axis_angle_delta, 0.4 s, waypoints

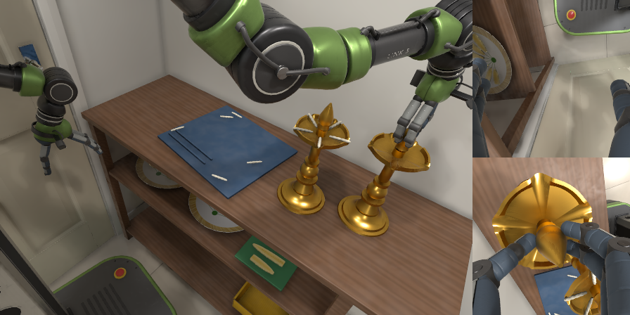R 667 -477 1098, -19 -5 -98, -98 7 19, 26, tips 0 -24 145, 12 18 145, -12 19 146. L 159 205 842, 17 -3 -98, -97 17 -17, 126, tips 0 75 145, 12 -74 147, -12 -74 147. Base. Camera 31 -569 1466, 55 51 -67, 72 -69 7

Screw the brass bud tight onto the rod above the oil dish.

right position: 0.1 0.1 0.1; rotation: 0.12 -0.10 -0.99 7.1; gripper: 1.1; thumb: 0.0 0.6 -0.2; index: 0.0 -0.2 0.0; middle: 0.0 -0.4 -0.1
left position: 0.0 0.0 0.0; rotation: -0.99 0.14 0.00 0.1
base: 0.0 0.0 0.0
